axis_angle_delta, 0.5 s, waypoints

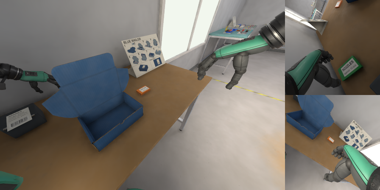R 471 -169 240, 0 0 -100, 57 82 0, 70, tips 15 4 124, 21 89 125, 4 90 126, -12 90 122, -27 91 108. L 506 658 90, 23 24 -94, -71 71 1, 73, tips 15 -3 124, 21 -90 126, 4 -91 125, -12 -91 122, -27 -93 108. Base. Camera 155 16 419, 74 15 -65, 18 -98 -3

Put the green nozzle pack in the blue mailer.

right gripper: 7.0; index: 0.0 0.0 0.0; middle: 0.0 0.0 0.0; ring: 0.0 0.0 0.0; little: 0.0 0.0 0.0
left position: -0.4 -0.3 -7.1; rotation: -0.24 -0.02 0.97 2.0; gripper: 7.3; thumb: 0.0 0.0 0.0; index: 0.0 0.0 0.0; middle: 0.0 0.0 0.0; ring: 0.0 0.1 0.0; little: 0.0 0.0 0.0
base: 0.0 0.0 0.0
